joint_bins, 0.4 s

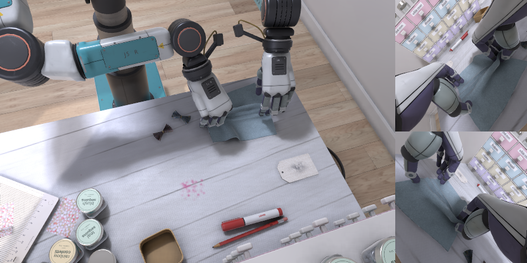R joints 67 3 -87 95 25 -81 72, 473 182 765, 1 0 -100, 94 34 1, 0, tips 16 40 122, 22 53 120, 4 50 123, -13 48 119, -28 50 106. L joints 6 41 3 121 41 -77 8, 469 309 784, 0 -1 -100, -98 19 0, 47, tips 15 -16 122, 21 -79 123, 5 -78 123, -12 -81 120, -28 -82 106. Torso joints 327. Camera 823 -4 1405, -45 18 -88, 30 95 5

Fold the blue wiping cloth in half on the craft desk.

128 128 128 128 128 128 128 0 128 128 128 128 128 128 128 128 128 128 128 128 128 128 128 126 127 130 130 124 126 133 137 128 127 128 128 128 128 128 128 128 128 128 128 128 128 128 128
